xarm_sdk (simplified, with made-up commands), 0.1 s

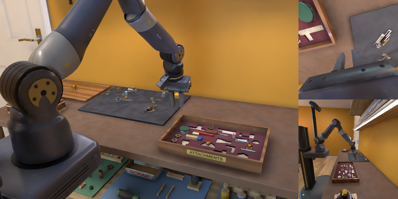R 597 -152 65, 22 1 -97, -6 100 0, 23. Base. Camera -373 -537 515, 82 43 -38, 45 -89 -6
arm.set_servo_cartesian([597.5, -151.6, 64.6, -179.9, 13.0, -176.4])
arm.set_gripper_position(178)
base.move(0.0, 0.0, 0.0)

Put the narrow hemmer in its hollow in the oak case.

arm.set_servo_cartesian([648.8, -111.9, 64.0, -180.2, 14.5, -175.0])
